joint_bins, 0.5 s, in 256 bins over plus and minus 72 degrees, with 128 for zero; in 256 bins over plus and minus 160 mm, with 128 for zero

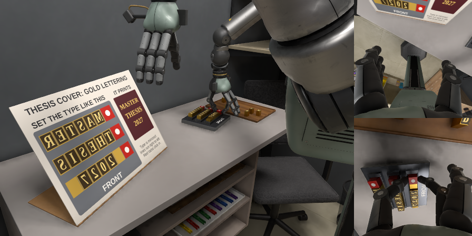R joints -27 123 -4 116 -50 15 -42, 385 -473 898, -6 0 -100, -98 18 6, 19, tips 0 -19 145, 23 78 145, 0 18 146, -23 87 141. L joints 145 20 -108 113 -71 48 -87, 408 51 1179, 0 0 -100, 0 -100 0, 126, tips 0 76 145, 23 -74 147, 0 -74 147, -23 -74 147. Torso joints 718. Base. Camera 147 613 1316, 35 -85 -39, -92 -38 1

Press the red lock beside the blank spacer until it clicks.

131 129 127 129 127 130 128 46 128 128 128 128 142 119 128 128 128 128 136 123 128 128 128 128 128 128 128 255 128 128 128 128 128 128 128 128 128 128 128 128 128 128 128 128
